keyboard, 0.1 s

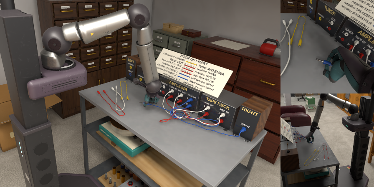R 79 678 1158, -24 97 10, 40 0 92, 1, tips 18 35 105, 19 58 108, 7 43 64, -9 41 57, -21 40 52. Base. Camera 697, 3 46 89, 100 -6 0

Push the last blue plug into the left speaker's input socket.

> a16 r4 w5 x1 middle 0 1 0 ring 0 1 -1
